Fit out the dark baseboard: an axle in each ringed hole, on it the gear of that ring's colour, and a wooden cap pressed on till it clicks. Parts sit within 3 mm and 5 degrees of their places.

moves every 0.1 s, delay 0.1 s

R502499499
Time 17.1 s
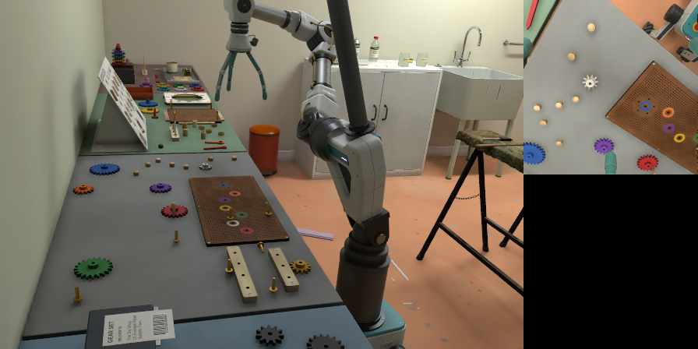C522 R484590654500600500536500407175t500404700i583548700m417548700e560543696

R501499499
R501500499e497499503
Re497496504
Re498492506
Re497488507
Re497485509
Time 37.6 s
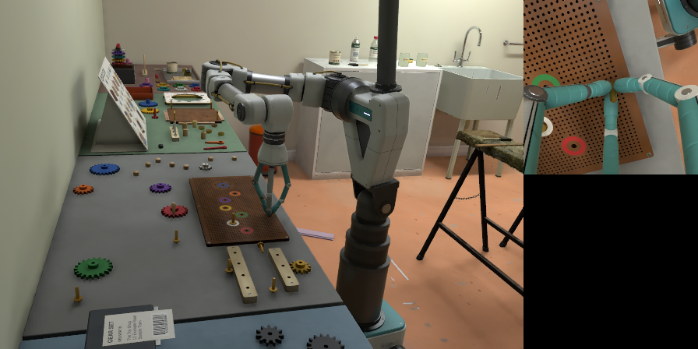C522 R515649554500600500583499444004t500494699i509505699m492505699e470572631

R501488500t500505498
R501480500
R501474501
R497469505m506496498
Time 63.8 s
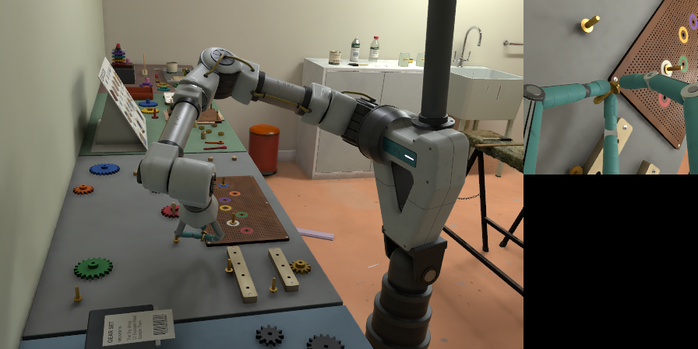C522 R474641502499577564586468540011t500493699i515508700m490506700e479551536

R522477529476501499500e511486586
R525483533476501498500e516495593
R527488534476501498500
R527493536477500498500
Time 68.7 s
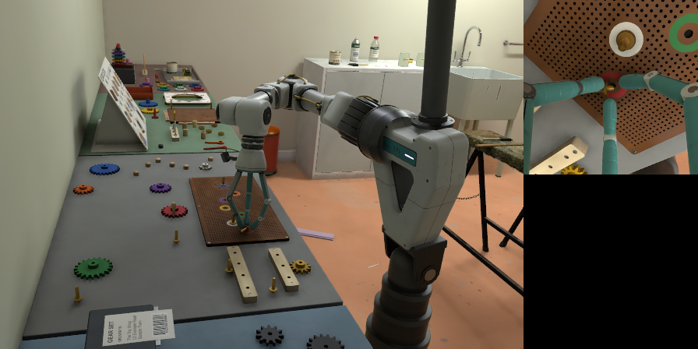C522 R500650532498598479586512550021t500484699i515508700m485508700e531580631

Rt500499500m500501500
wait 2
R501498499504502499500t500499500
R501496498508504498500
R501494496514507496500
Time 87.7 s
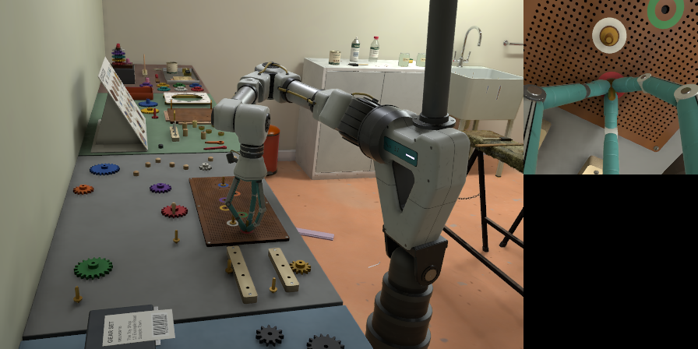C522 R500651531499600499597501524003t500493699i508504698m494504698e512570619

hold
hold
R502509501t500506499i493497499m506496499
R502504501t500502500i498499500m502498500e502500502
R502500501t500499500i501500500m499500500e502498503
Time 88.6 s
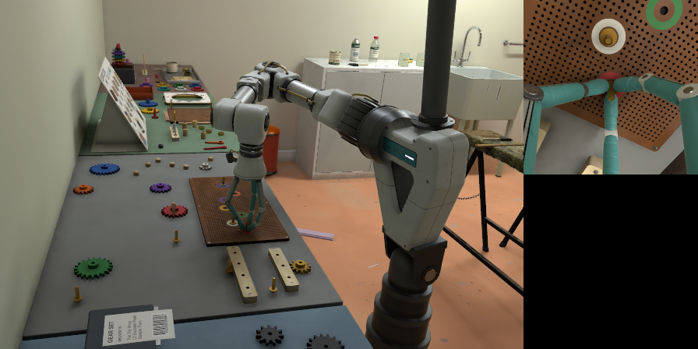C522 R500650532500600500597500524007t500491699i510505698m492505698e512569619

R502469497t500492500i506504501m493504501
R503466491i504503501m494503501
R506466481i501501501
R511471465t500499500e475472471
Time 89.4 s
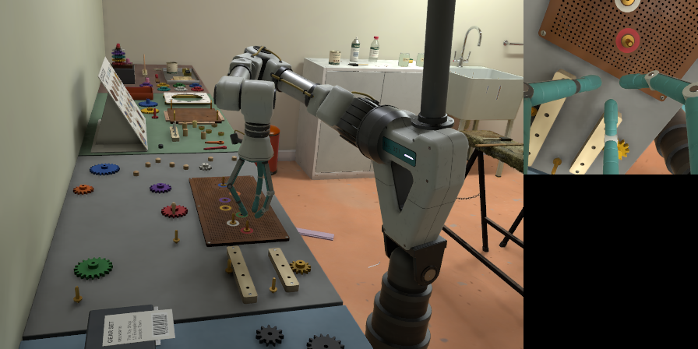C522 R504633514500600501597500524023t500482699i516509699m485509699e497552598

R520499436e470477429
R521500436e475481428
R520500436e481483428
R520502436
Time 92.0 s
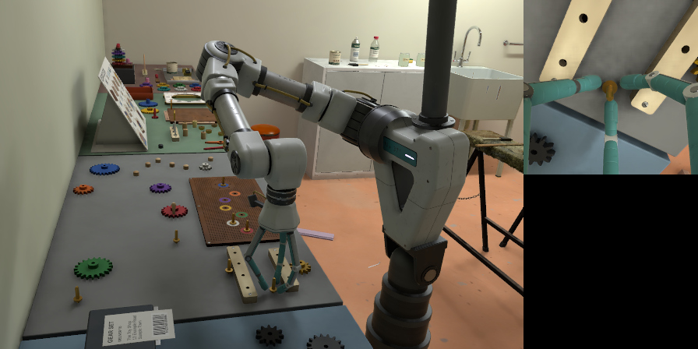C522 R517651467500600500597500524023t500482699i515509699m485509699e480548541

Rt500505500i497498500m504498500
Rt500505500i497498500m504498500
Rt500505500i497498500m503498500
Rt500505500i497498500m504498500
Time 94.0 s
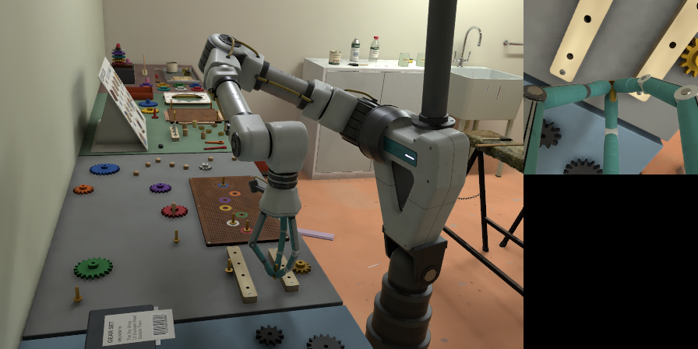C522 R516639469500600500597500524004t500494699i508505699m493505699e482542548

R486478553500500499500
R484487562e513508578
R484493565501500499500
R484497565
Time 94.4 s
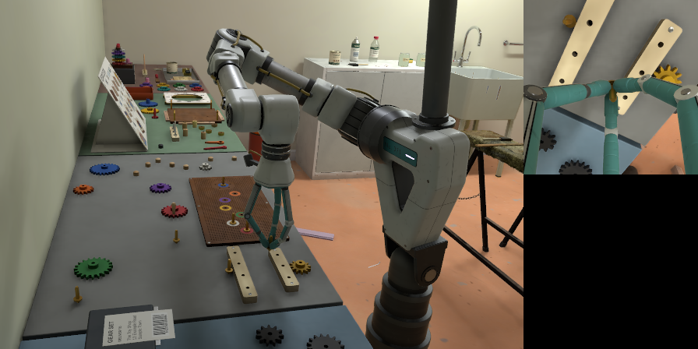C522 R513633483501600499597499524004t500494699i508505699m493505699e485543566

R484498564
R483499565501500499500
R483499565t500504499i494497498m507496497e539533576
R483499565e545535572
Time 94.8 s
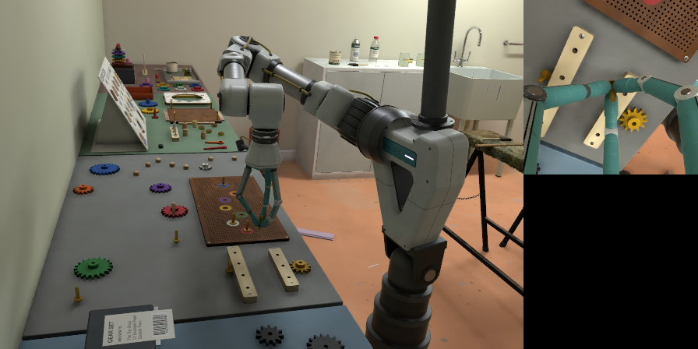C522 R507632509502600499597498524004t500494699i508505699m493505699e497553600

R484499565e550537567
R484499564t500506498i493497497m508496497
R483501564502500500500i492496497m509495497
R483504564i491496497
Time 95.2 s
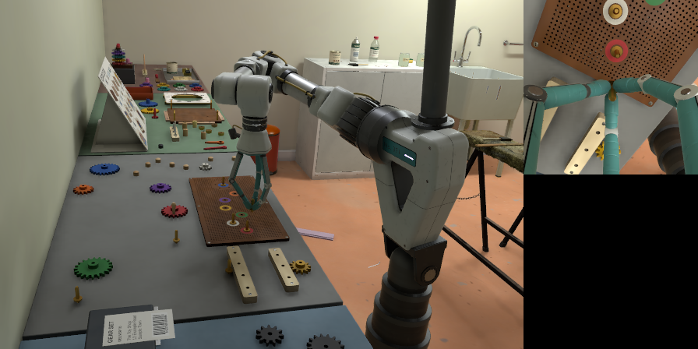C522 R502632528502600499597498524004t500493699i508505699m493505699e510562616

R484510559502500499500t500506498m509494496
R487516550
R492521535
R495522520t500504498i494498498m506496497
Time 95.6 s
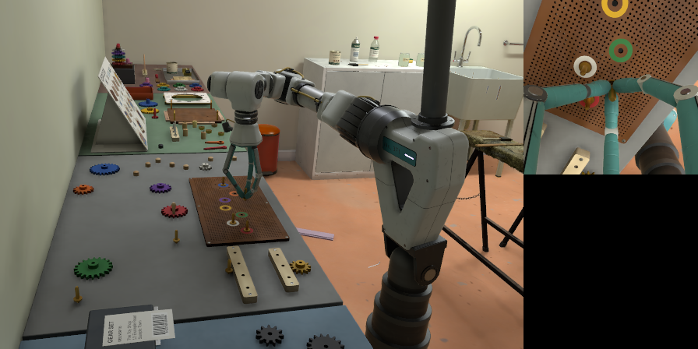C522 R496636551503600500597497524003t500493699i508505699m493505699e531579631

R499517508
R500509502
Rt500504499
hold
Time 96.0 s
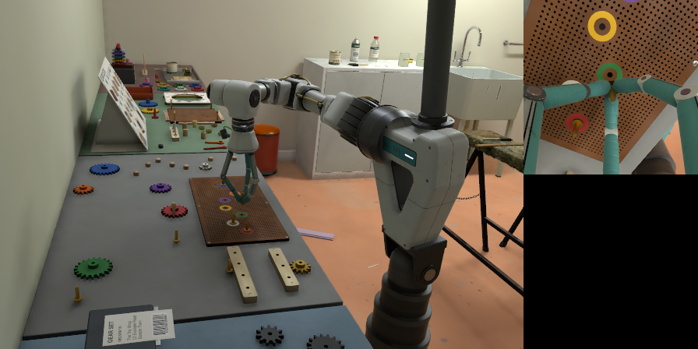C522 R496642555504600501597496524004t500493699i508505699m493505699e533580632

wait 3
R501498499
hold
hold
R501502499498500501500
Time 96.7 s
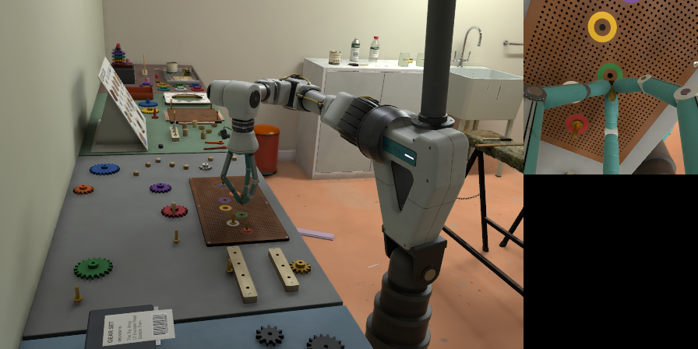C522 R495642555503600501597497524004t500493699i508505699m493505699e533580632

R501507499497500502500
R501512499
R501514499
R501513499
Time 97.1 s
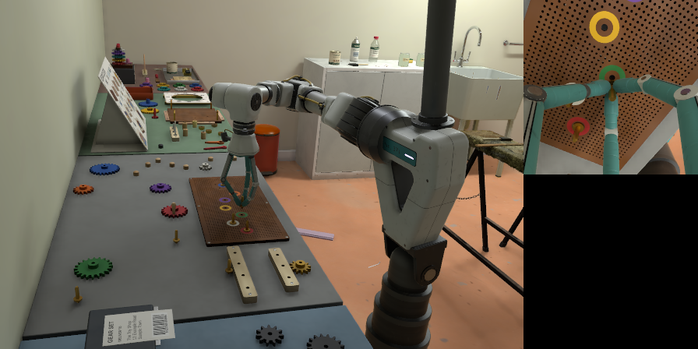C522 R495645554502600499597499524004t500493699i508505699m493505699e535582633

R501510499
R501507500
R501506499
R501506499
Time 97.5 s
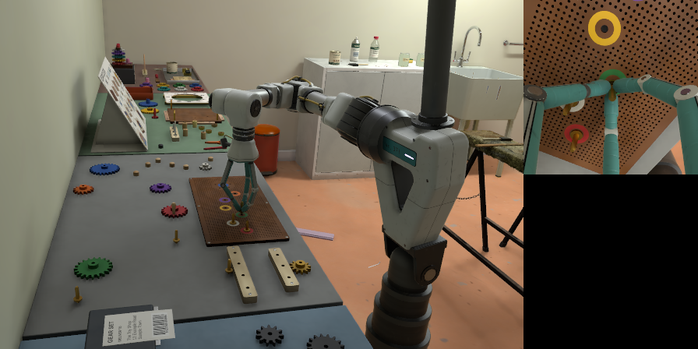C522 R495649554502600499597499524004t500493699i508505699m493505699e536582633

R501507499
R501509500e505507501
R501511499t500505498
R501512499t500506498i492497498m507496498
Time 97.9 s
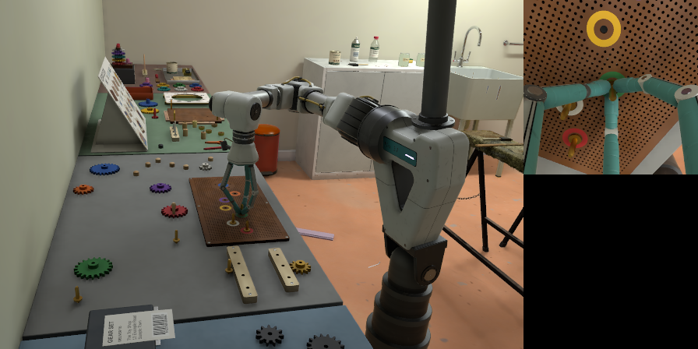C522 R495650554502600499597499524004t500493699i508505698m494505698e536583633

R501511499m508496498
R501512499t500507498i492495498m508494498
R501513500
hold
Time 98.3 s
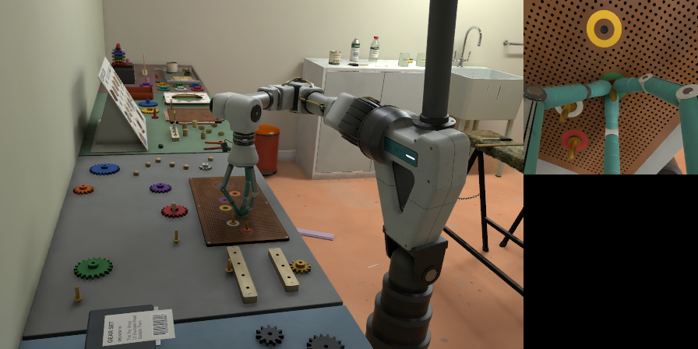C522 R495651554501600499597499524003t500494699i509505698m494505698e536583633

hold
R501508500t500505499i494497499m505496499
R501503500t500502500i498499500m502499500
R501499500t500499500i501500500m499500500
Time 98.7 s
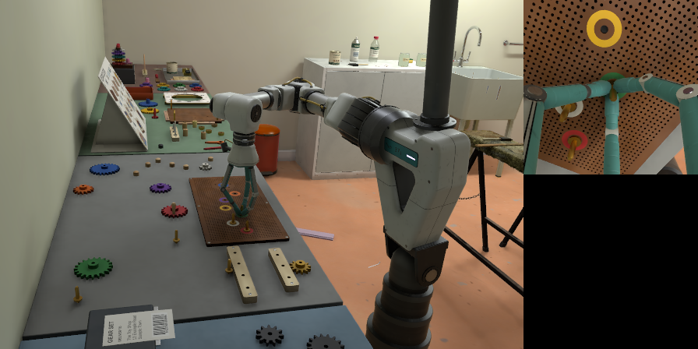C522 R495651554501600498597499524003t500494699i509505698m494505698e536584633

R501495500t500498500i501500500m499501500
R502489500t500497500i502501500m498501500
R502482499t500498500i502501500
R502475499t500493500i505503500m495502500
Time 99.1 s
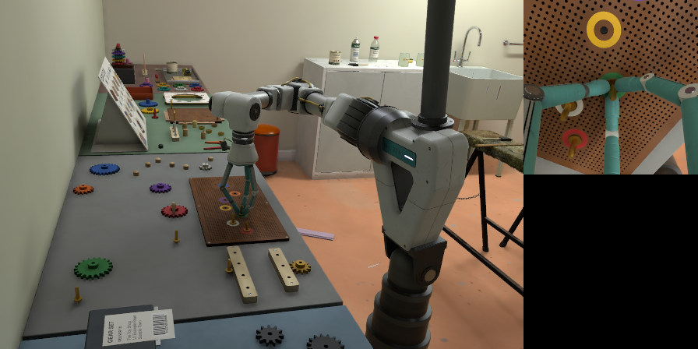C522 R495649555502600498597499524009t500491699i511506698m491507698e536583633

R501470497t500491500i506503501m494503501
R501465490i504502501
R501464479i501501501m497501501
R500469461
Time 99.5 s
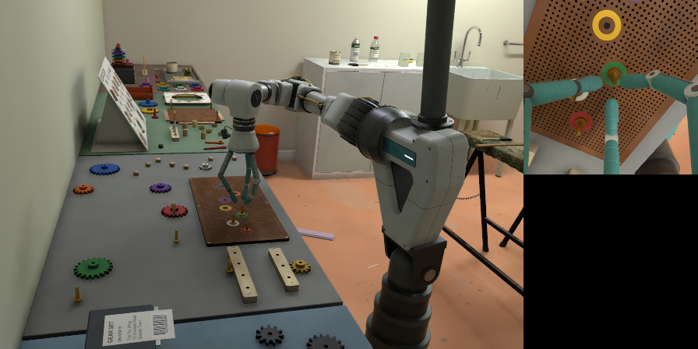C522 R495638552501600498597499524023t500482699i516509699m486509699e532580632

R500478446
R500488435501500500500m499500500e444453458
R500494430e444452451
R500497429500500501500e448454444
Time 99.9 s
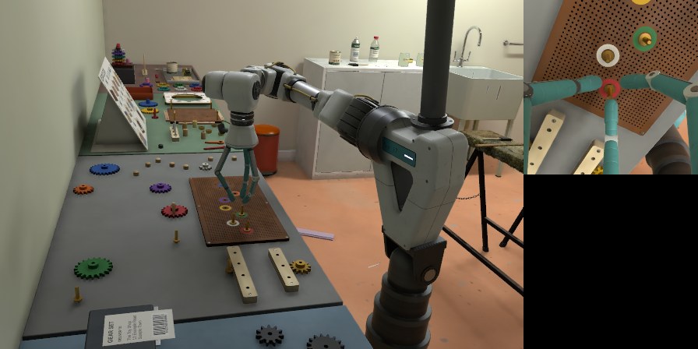C522 R494633533501600500597499524023t500482699i516509699m485509699e512565619

R500498429
R500499429
R500499430
R500501430
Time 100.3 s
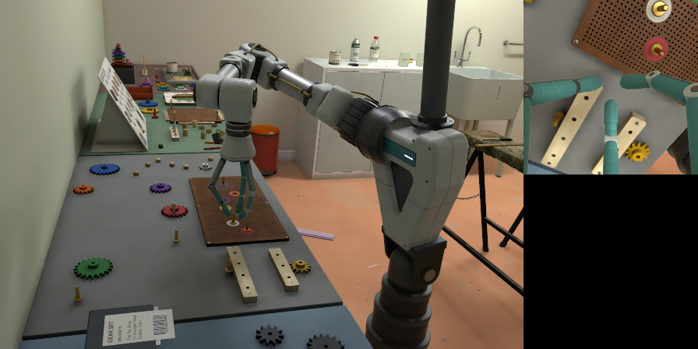C522 R493632512501600500597499524024t500482699i516509699m484509699e499554602

R500505432500500501500e470485433
R500511439e476490439
R501516449e482495449
R501519467
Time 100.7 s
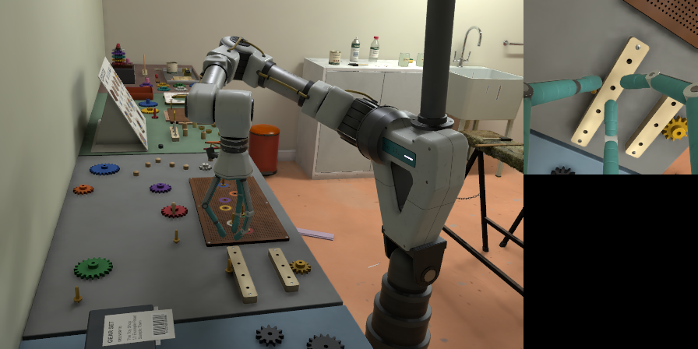C522 R492635489501600501597499524024t500482699i516509699m484509699e487548579

R501518481
R501513493
hold
hold
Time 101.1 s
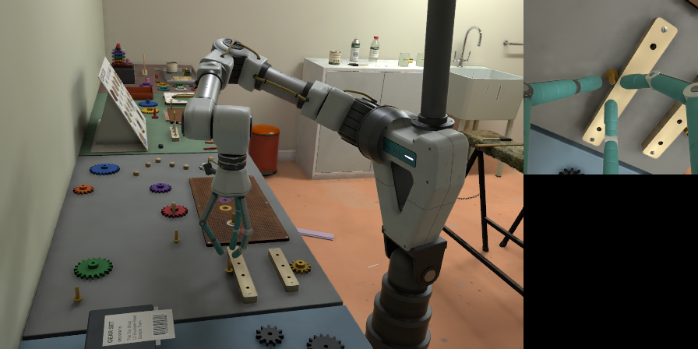C522 R491641483500600500597500524024t500482699i516509699m484509699e483549569

hold
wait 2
R502508500
R503517501
R503522501
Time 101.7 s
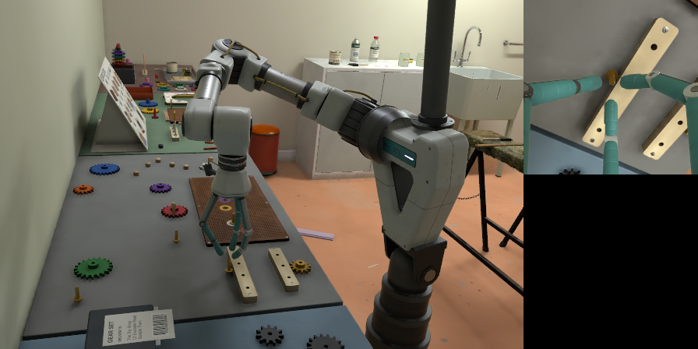C522 R491642483500600500597500524024t500482699i516509699m484509699e482550569

R501520500
R501513500
hold
hold
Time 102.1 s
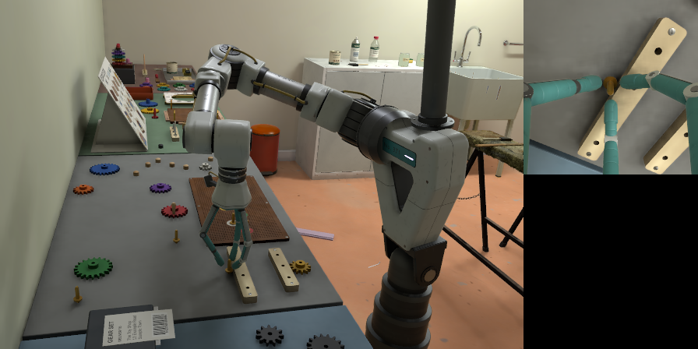C522 R492649483500600500597500524024t500482699i516509699m484509699e481553568

R502499499
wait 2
Rt500504500i497498500m504497500
hold
Rt500504500i497498500m504498500
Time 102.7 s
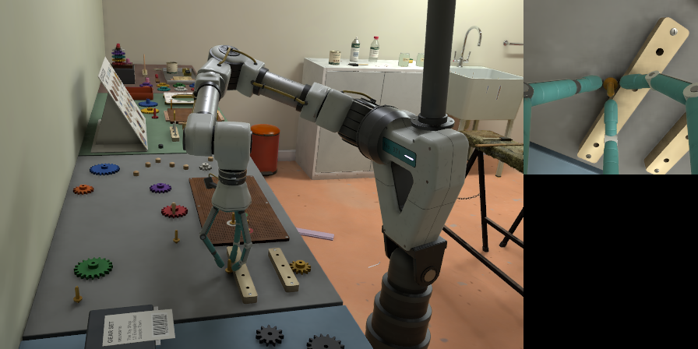C522 R492649483500600500597500524019t500485699i514508699m486508699e481553568

Rt500504500i497498500m504498500
Ri497498500m504498500
Rt500504500i497498500m504498500
Rt500504500i497498500m504498500
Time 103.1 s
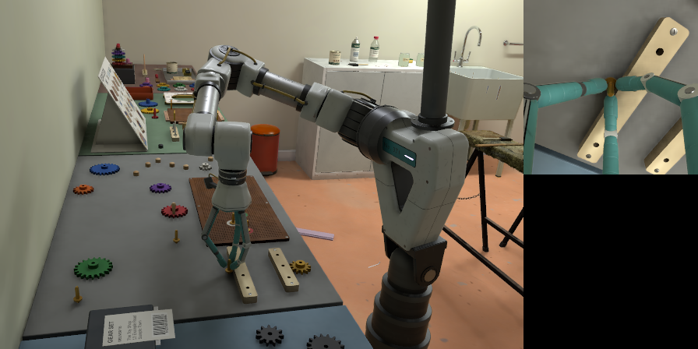C522 R492649483500600500597500524009t500489699i510506699m491505699e481553568

Ri497498500m504497500
Rt500499500i496498500m500499500
Rt500503499i496498499m505497498
Rt500507498i493496497m509495496
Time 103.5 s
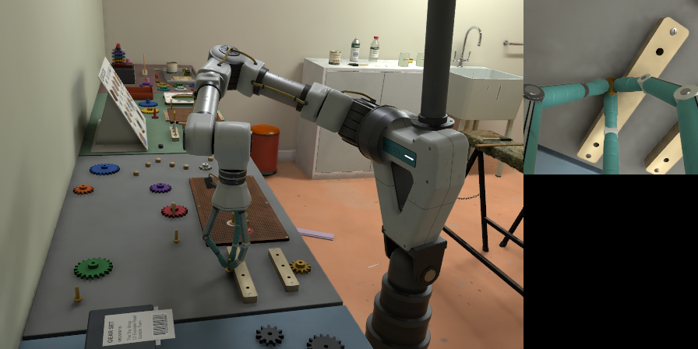C522 R492649483500600500597500524006t500491699i509505700m493504700e481553568

Rt500507498i495497498m508496497
Rt500504499i496497498m506497498
R501498500
R501495500
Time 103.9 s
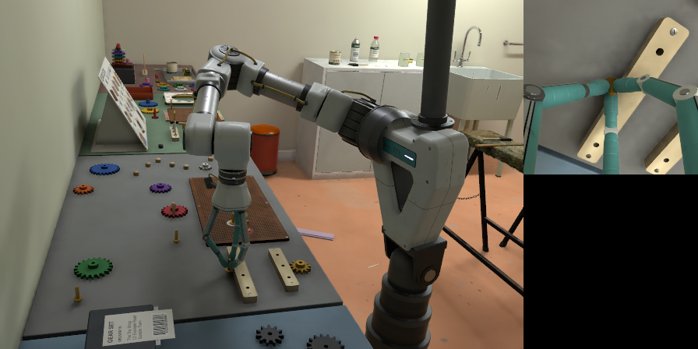C522 R492649483500600500597500524004t500492699i508505699m494504700e481553568

R501490499i495497498
R501483499
R501476499
R501471504
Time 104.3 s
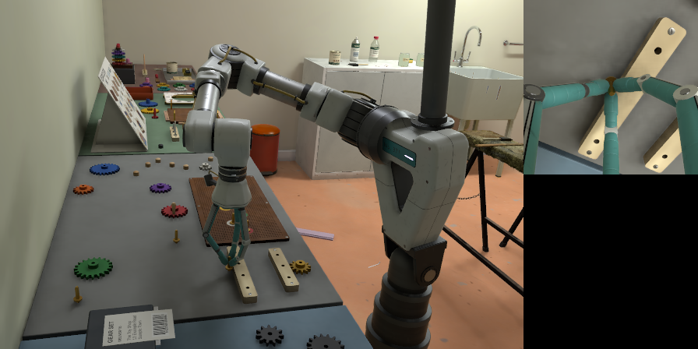C522 R491645483500600500597500524004t500492699i509505699m494504700e482551569

R500467512e510487519
R498469526
R496475544
R494484557
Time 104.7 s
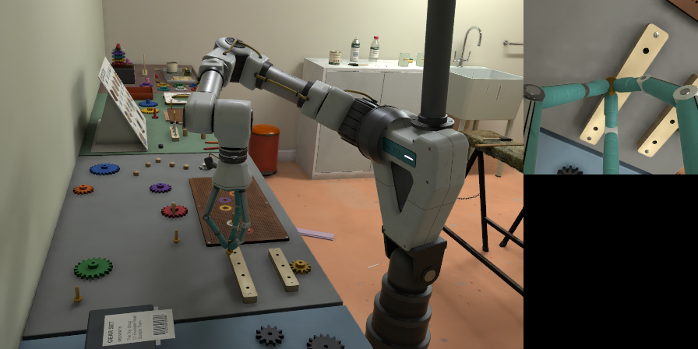C522 R491636487500600500597500524004t500492699i509505699m494504700e485548574

R492491565501500499500
R492496567
R492498567e537523566
R493498566501500499500
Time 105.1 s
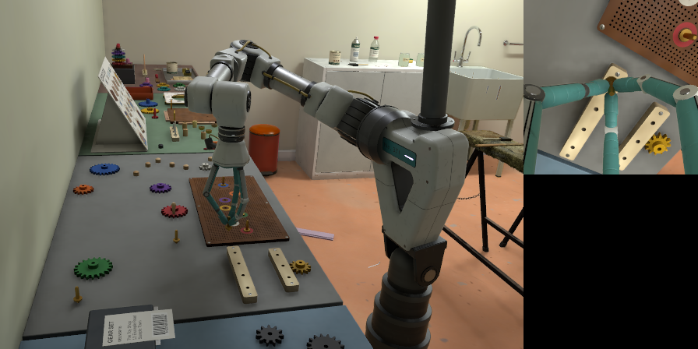C522 R489632510501600500597499524004t500492699i509505699m494504700e497555601

R493498566
R493499566
R492499567
R492500566t500505498i494497497m506496497
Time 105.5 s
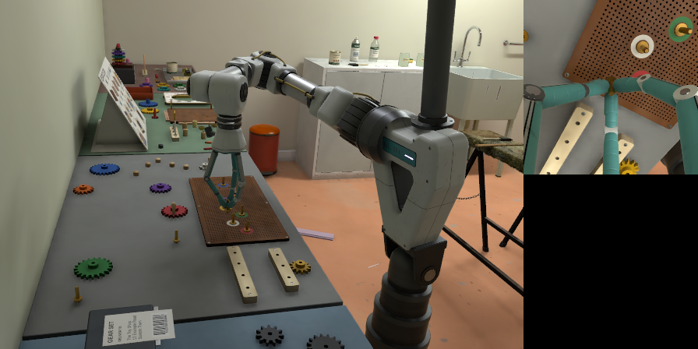C522 R486632533502600500597498524004t500492699i509505699m494504700e513566620

R492502566501500499500i494496497m506495497
R493506561
R494510554i494496497
R496514540i493496497m507496497
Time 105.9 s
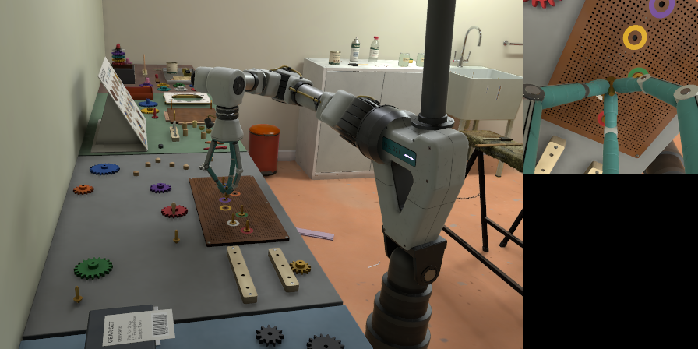C522 R484633553503600499597497524004t500492699i508504699m494503699e526575629

R498516525502500500500t500506498
R499514512
hold
hold
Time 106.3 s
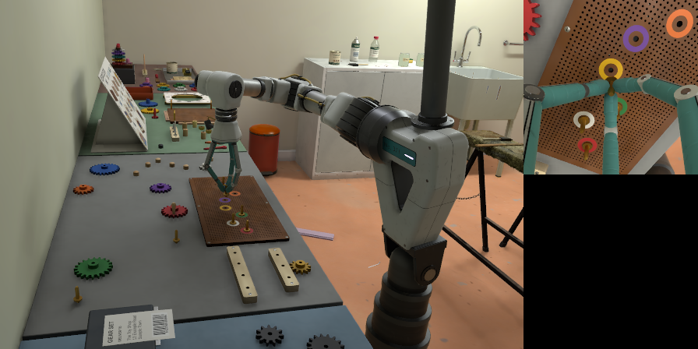C522 R483639564503600500597497524004t500492699i508504699m494504699e534581633

hold
hold
R502503499498500501500
R503508499497500502500
